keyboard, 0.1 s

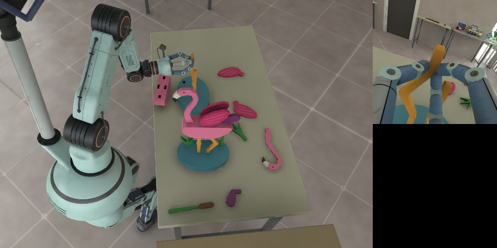R 10 962 951, 98 -2 19, 19 20 -96, 8, tips 0 -17 146, 8 6 143, -7 6 143. Base. Camera 1201, -1 84 54, 100 1 0

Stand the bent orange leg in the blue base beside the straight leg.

> f7 w1 k1 x8
